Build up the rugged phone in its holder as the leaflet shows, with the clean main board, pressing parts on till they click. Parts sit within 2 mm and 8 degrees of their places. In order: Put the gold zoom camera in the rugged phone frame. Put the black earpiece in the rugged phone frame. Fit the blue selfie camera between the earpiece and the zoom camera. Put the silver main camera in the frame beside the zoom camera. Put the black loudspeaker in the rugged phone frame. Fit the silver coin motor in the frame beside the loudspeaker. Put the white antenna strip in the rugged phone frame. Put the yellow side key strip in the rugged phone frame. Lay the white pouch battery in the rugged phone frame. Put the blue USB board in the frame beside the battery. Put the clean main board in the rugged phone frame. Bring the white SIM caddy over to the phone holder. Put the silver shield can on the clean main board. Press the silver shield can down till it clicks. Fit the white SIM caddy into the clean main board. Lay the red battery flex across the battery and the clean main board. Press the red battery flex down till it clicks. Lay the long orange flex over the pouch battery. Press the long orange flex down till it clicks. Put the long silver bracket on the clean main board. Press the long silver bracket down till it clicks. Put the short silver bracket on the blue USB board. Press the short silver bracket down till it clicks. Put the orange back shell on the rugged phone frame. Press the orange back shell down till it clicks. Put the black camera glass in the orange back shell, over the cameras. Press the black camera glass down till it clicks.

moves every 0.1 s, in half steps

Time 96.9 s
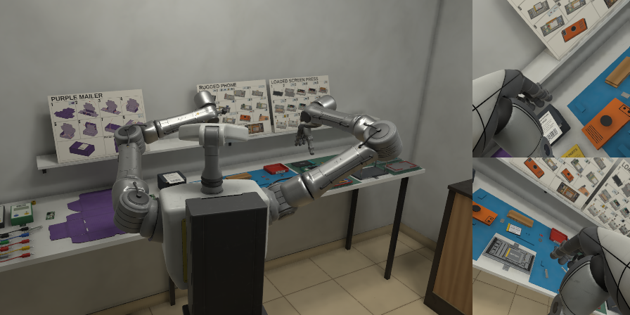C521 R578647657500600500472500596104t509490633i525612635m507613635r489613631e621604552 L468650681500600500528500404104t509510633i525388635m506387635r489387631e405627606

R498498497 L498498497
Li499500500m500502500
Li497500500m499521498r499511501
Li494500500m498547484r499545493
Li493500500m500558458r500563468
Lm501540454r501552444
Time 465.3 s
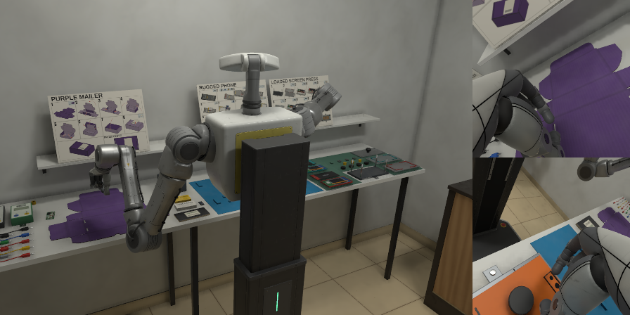C521 R535711705501600500433501426023t515523622i517578623m506547580r489544571e609603707 L369690624500600500566500424004t517464622i519434624m507453581r489457571e423703561

R433496475501552502500t500499500i500501500m500500501r500500501
R425496471501560502500t500499500
R424496469501562502500t500499500i500501500
R422496470501562502500
R421498471502562503500t500501500
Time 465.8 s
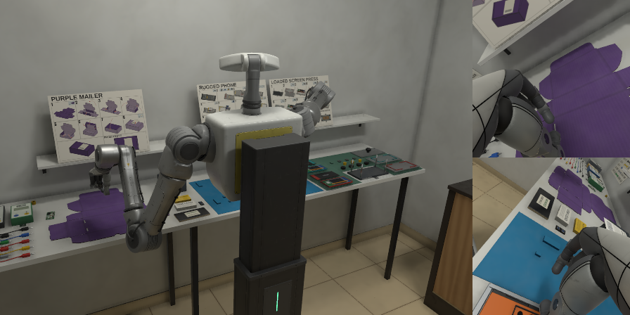C521 R516711698501600500404501471024t515522622i517579623m507547580r489544572e602602710 L369690624500600500566500424004t517464622i519434624m507453581r489457571e423703561

R420498469502564503500
R421500468501564502500e420502527
R421500468501562502500e410518524
R424502469503562501500e418540521
R424502469504562502500e426566516
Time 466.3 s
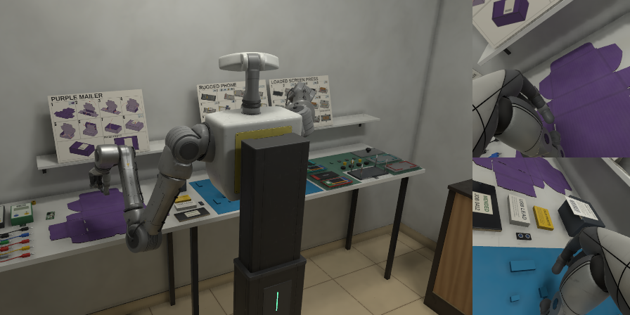C521 R495711691501600499404501528024t515523622i517579623m507547580r489544572e581604716 L369690624500600500566500424004t517464622i519434624m507453581r489457571e423703561

R426504468503562501500e414570512
R426504468503564501500e393566506
R424506469503562501500e378560497
R422506470503560501500e377558488
R432510473503556501500e390554482
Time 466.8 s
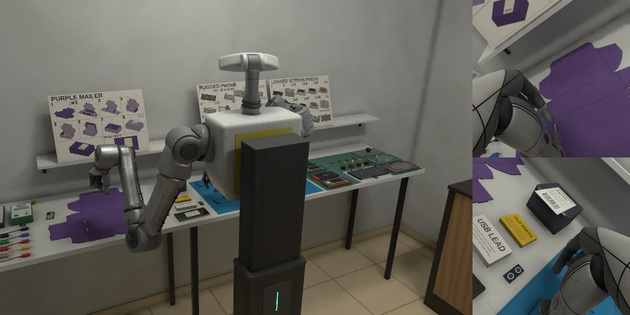C521 R475713684500600499433501574024t515523622i517579623m507547580r489544572e555620717 L369690624500600500566500424004t517464622i519434624m507453581r489457571e423703561

R443510476503548501500e401552474
R459512482503534501500e427540477
R474514486503522501500
R488508493503512501500
hold
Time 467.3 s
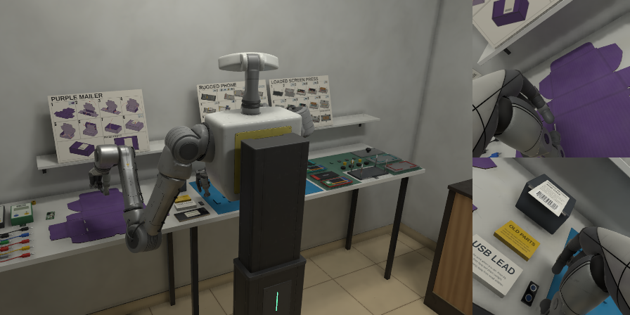C521 R466716680500600500452500588024t515523622i517579623m507547580r489544572e538629712 L369690624500600500565500424004t517464622i519434624m507453581r489457571e423703561

hold
R502500499500500500500
hold
hold
R499506498
R492516496
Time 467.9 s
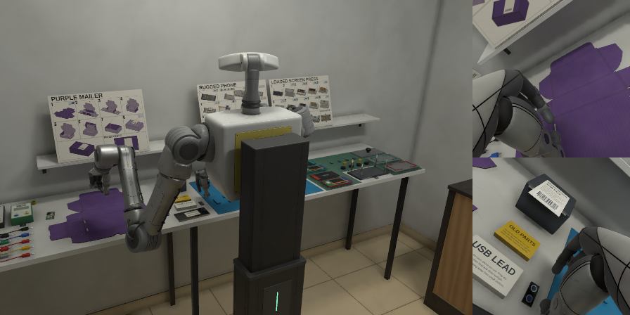C521 R466717680500600500452500588024t515523622i517579623m507547580r489544572e538629712 L369690624500600500566500424004t517464622i519434624m507453581r489457571e423703561

R491524494
R491528494500502500500
R495530496
R499528498e497518495
R501524497e497514495
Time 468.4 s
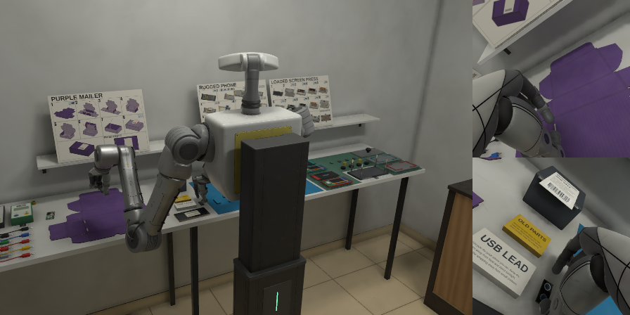C521 R464724679501600500453500588024t515523622i517579623m507547580r489544572e535636709 L369690624500600500565500424004t517464622i519434624m507453581r489457571e423703561

R502520499e498510497
R502514499
R503510501
hold
R503500498
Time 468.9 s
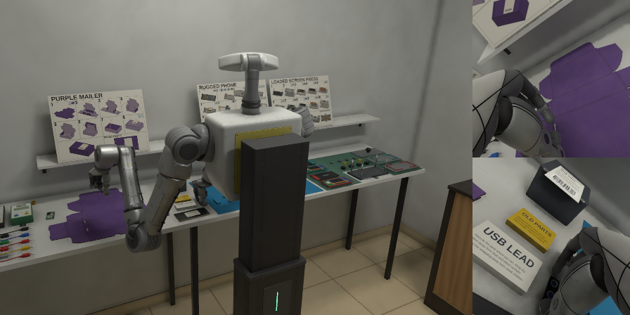C521 R463728680500600500453500588024t515523622i517579623m507547580r489544572e535638709 L369690624500600500565500424004t517464622i519434624m507453581r489457571e423703561

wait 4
R504500499
hold
hold
hold
Rt500503500i500497500
Rt501505500i501495500
hold
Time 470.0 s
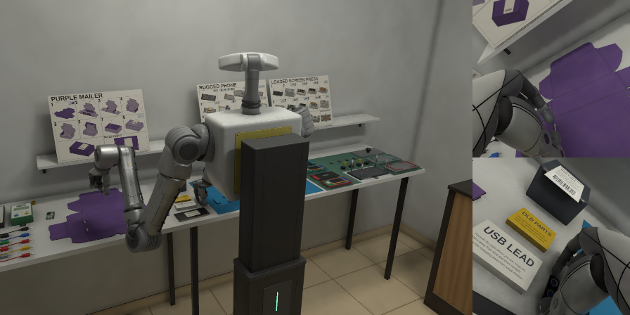C521 R464728679500600500453500588020t516525622i517576623m507547580r489544572e535638709 L369690624500600500565500424004t517464622i519434624m507453581r489457571e423703561

Rt501505500i501496500
Rt501505500i500496501
Rt500501500i500499500
Rt500503499i500496499m500500498r500500498
Rt500504498m500500496r500500497
Rt500505499i500494499r500500497
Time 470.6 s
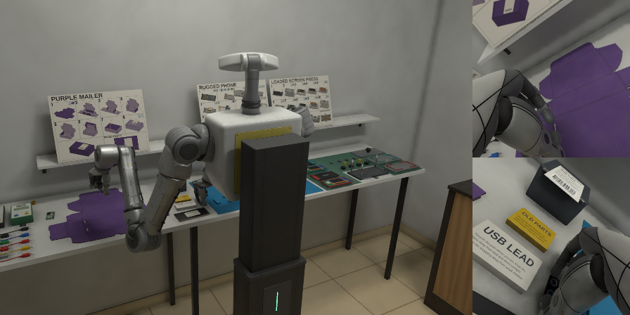C521 R464728679500600500453500588016t516528622i517574623m507547578r489544570e535638709 L369690624500600500565500424004t517464622i519434624m507453581r489457571e423703561

Ri501495499m500500497r500500497
Rt500506499m500500497r500500497
Rt500506499m500500497r500500497
Rt500506499m500500497r500500497
R503490501t500506498m500500497r500501497
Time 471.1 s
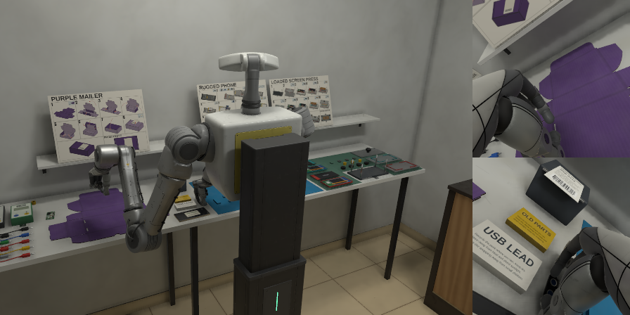C521 R464728679500600500453500588016t516528623i518573624m507547573r489544565e535638709 L369690624500600500565500424004t517464622i519434624m507453581r489457571e423703561

R504474499
R518462505t500505498m500501497r500501498
R542454513e539462522
R569458524e564458527
R593466532498502501500e588460528
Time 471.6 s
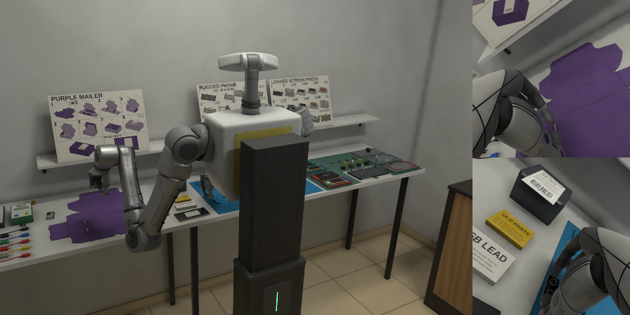C521 R471719682500600500453500588016t516529622i518574624m507548570r489545562e543631713 L368690624500600500565500424004t517464622i519434624m507453581r489457571e423703561

R607474537e602462523
R609480538500502500500e610466518
R609484538e616468509
R611488537e621466501
R611488537499502498500e623462493
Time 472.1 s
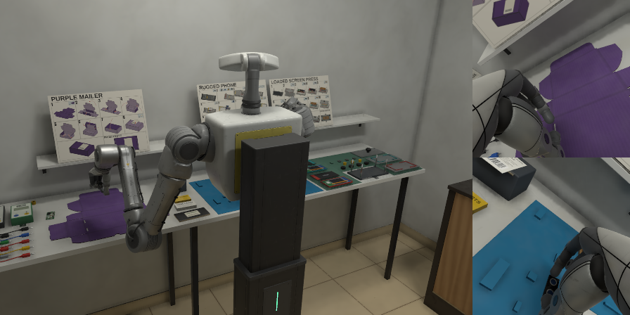C521 R499714692499600500454500589016t516529622i518574624m507548569r489545562e573622717 L369690624500600500565500424004t517464622i519434624m507453581r489457571e423703561

R611490537e620462482
R603490535500502500500e616460476
R589490529500502500500e612478466
R570490523e597490464
R549488516t500504500i501494498r500501499
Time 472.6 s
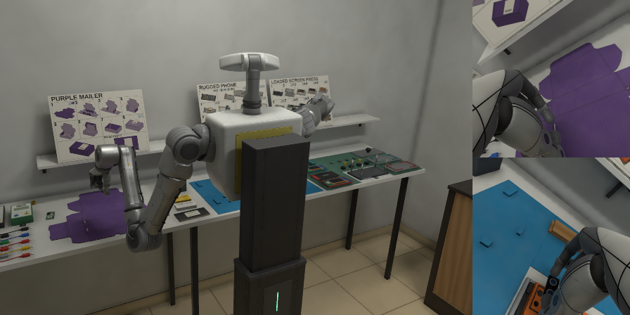C521 R525711701500600500456500590016t516529622i518574624m507548569r489545562e603614710 L369690624500600500565500424004t517464622i519434624m507453581r489457571e423703561

R528490510
R512494504
Rt500505499
hold
hold
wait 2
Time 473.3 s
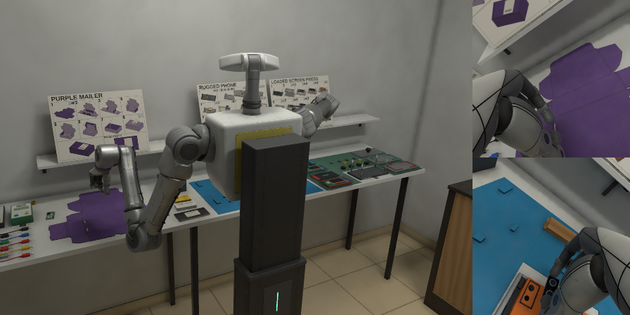C521 R528710702500600500456500590016t516528623i518573624m507548569r489546561e608613707 L369690624500600500565500424004t517464622i519434624m507453581r489457571e423703561

R498498497
hold
hold
hold
R495510496500502500500
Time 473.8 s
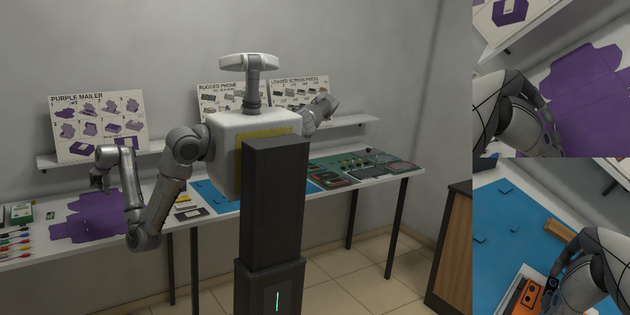C521 R527710702500600500456500590016t516528623i518573624m507548569r489546561e608613707 L369690624500600500565500424004t517464622i519434624m507453581r489457571e423703561

R491522494
R489530495500502500500
R492532496500502500500
R497532495e480524506
R501526497
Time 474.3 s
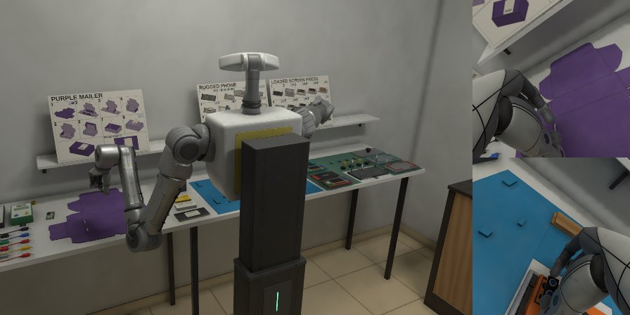C521 R525718701500600500458501591016t516528623i518573624m507548569r489546561e603619709 L369690624500600500566500424004t517464622i519434624m507453581r489457571e423703561

R501518497
R501512497
R500508500
hold
R499500498
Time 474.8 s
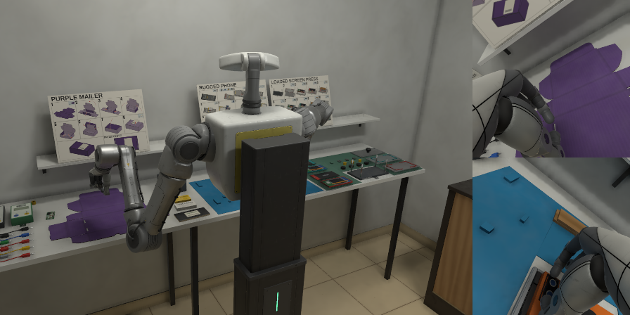C521 R525721701500600500457500590016t516528623i518572623m507548569r489546561e602622709 L369690624500600500565500424004t517464622i519434624m507453581r489457571e424703561

hold
R499500496
hold
R502500496
hold
R503500498
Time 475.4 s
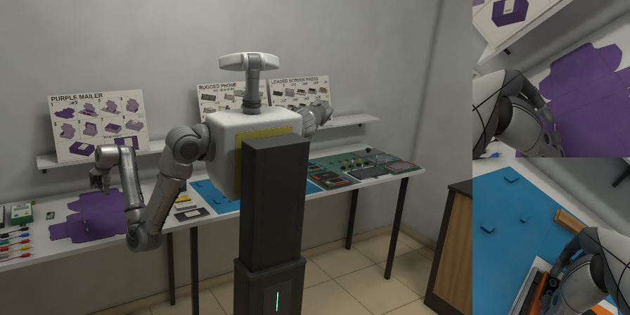C521 R525721701500600500457500590016t516528623i518573624m507548569r489546561e602622709 L369690624500600500565500424004t517464622i519434624m507453581r489457571e424703561

R504500499
R503500501
R501500502
hold
R498500501
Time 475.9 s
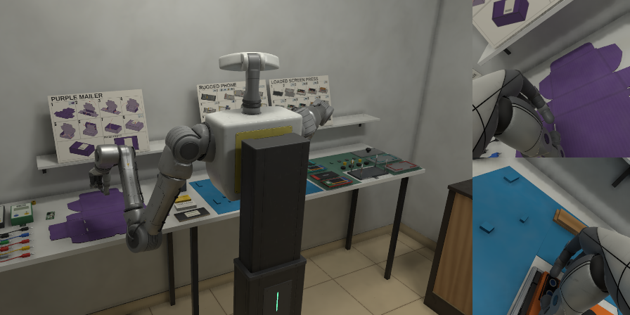C521 R525721701500600500457500590016t516528623i518573623m507548569r489546561e603622709 L369690624500600500566500424004t517464622i519434624m507453581r489457571e424703561

R499502498
R501502497
hold
hold
R502498499
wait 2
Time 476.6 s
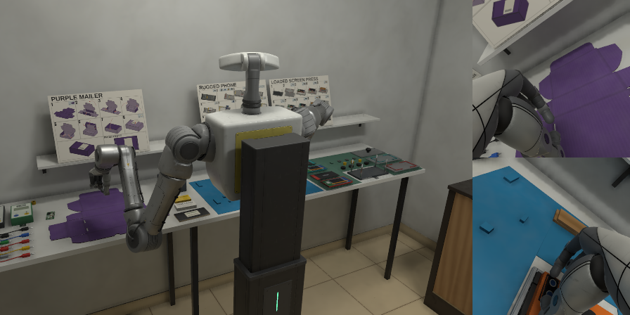C521 R525721701500600500457500590016t516528623i518572623m507548569r489546561e603622709 L369690624500600500565500424004t517464622i519434624m507453581r489457571e424703561

Rt501506498i500496499
Rt501504499i500498499
Rt500501500i500499500
Rt500499500i500501500
hold
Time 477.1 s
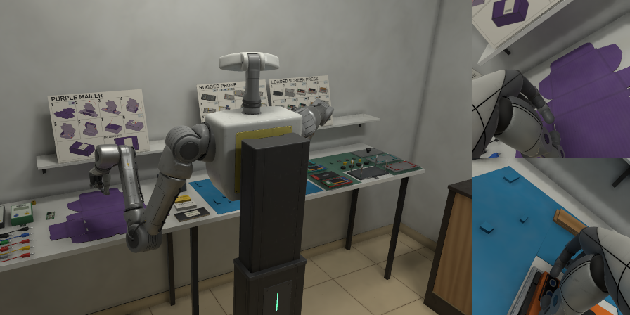C521 R525721701500600500457500590017t516528623i518573624m507548569r489546561e603622709 L369690624500600500565500424004t517464622i519434624m507453581r489457571e424703561

Rt500498500i500502500
Rt500498500i500502500m500499502r500499502
Rt500498500
Rm500500503r500499502
R501498497m500500505r500499504
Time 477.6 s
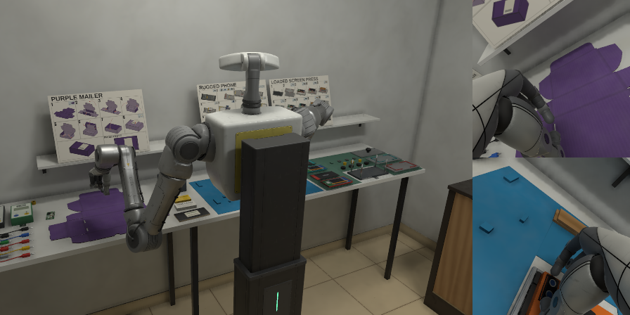C521 R525721701500600500457500590020t515525623i518575624m507548572r489545564e603622709 L369690624500600500565500424004t517464622i519434624m507453581r489457571e424703561

R501494497i499500500m500500506r500499506
R501490497t500501500m500499506r500499506
R501488497
R501490497m500500502r500500502
Rm500500501
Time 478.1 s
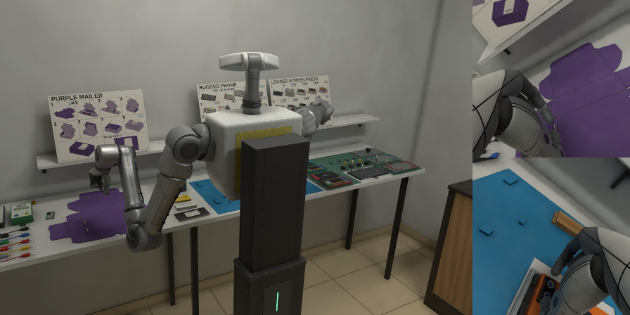C521 R525719701500600500457500590019t516526623i517575624m507547579r489544571e603621709 L369690624500600500565500424004t517464622i519434624m507453581r489457571e424703561

Rr500500501
Rm500500501
hold
R502498499t501504499i501497500
R503498498t501506499i501495500
R504500499
R504500499t501504500i500495500
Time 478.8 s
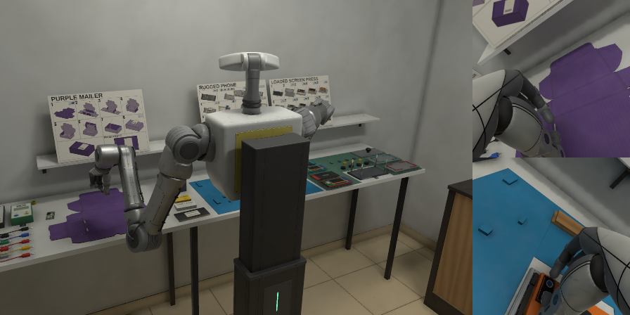C521 R526719701500600500457500590011t517531622i518570624m507547580r489544571e604620709 L369690624500600500565500424004t517464622i519434624m507453581r489457571e424703561

R504500499t500504500i500495500
R504500499t500504500i500495500
R504500499t501504500i501495500
R504500499t501504500i501495500
R504500499t501504500i501495500
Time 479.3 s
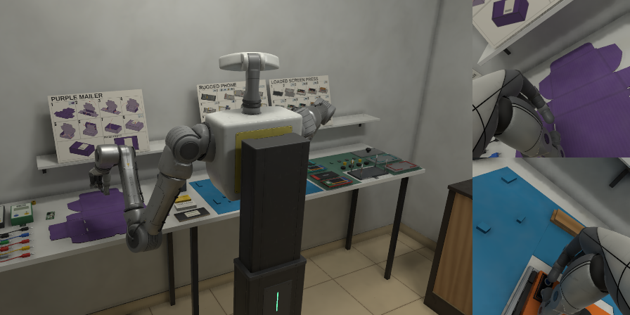C521 R527720702500600500457500590001t518537622i519563624m507547580r489544571e605620708 L369690624500600500565500424004t517464622i519434624m507453581r489457571e424703561

R504500499t500504501i500495500
R504502499t500504501i500495500
R503506498t501504500i501495500
R502510499503502501500t501506500i501496500
R502514499t500503499i500498499m500500499
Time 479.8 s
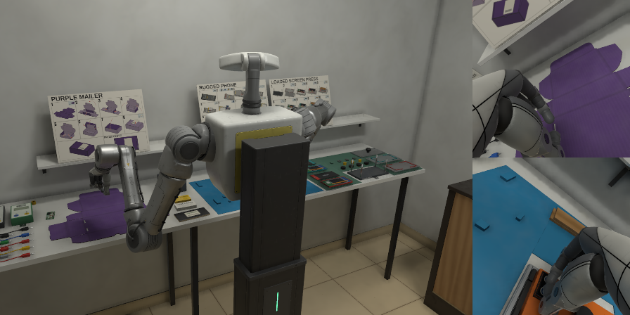C521 R527721702500600501458499591000t518543623i520556623m507547580r489544571e605621708 L369690624500600500565500424004t517464622i519434624m507453581r489457571e424703561

R501520497500500500500t500506498i500496498m500500497r500500497
R502524499m500500496
R503524498r500500497e488512503
R503524498m500500497r500500497
R503520498t500505500m500500497r500500497
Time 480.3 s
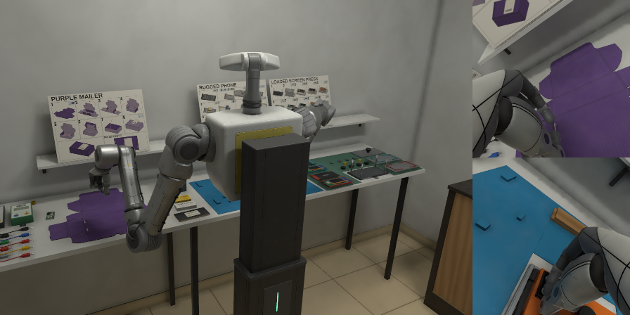C521 R527722702499600501458499591000t519544620i520555621m507547575r489544567e605622708 L369690624500600500565500424004t517464622i519434624m507453581r489457571e424703561

R503510498
R503502498t500505500m500500497r500501497
R503496498m500500497
R503496498t500505499m500500497r500501498
Rm500501498r500501498
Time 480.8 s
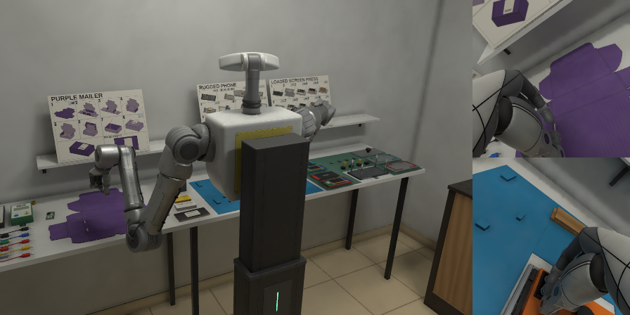C521 R527721702500600500458500591000t519544622i520556623m507547571r489545563e605621708 L369690624500600500565500424004t517464622i519434624m507453581r489457571e423703561

Rm500501498
R501498497i501496498r500501499
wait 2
Rt500505498
R502488499t500502500i500499500m500500501r500500501
R502472499t498489504i498512504m500499505r500499504
